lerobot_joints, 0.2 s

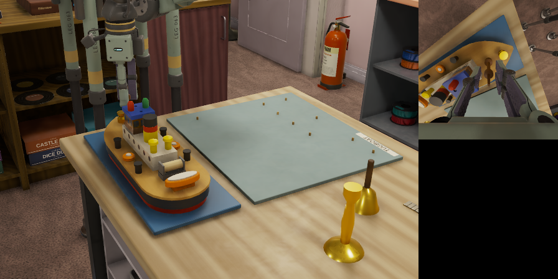R joints -28 108 81 118 70 89 32, 565 -234 136, 0 0 -100, -83 55 0, 29. Torso joints 584. Base. Camera 1593 -656 587, -75 47 -46, 53 85 0
{"j1.pos": -27.7, "j2.pos": 108.0, "j3.pos": 81.4, "j4.pos": 118.4, "j5.pos": 70.1, "j6.pos": 88.7, "j7.pos": 31.7, "grip.pos": 24, "t1.pos": 583.6, "forward.pos": 0.0, "left.pos": 0.0, "turn_left.pos": 0.0}

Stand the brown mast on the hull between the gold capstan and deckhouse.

{"j1.pos": -27.8, "j2.pos": 108.9, "j3.pos": 79.9, "j4.pos": 117.6, "j5.pos": 68.6, "j6.pos": 89.8, "j7.pos": 32.1, "grip.pos": 24, "t1.pos": 583.7, "forward.pos": 0.2, "left.pos": -0.1, "turn_left.pos": 0.0}
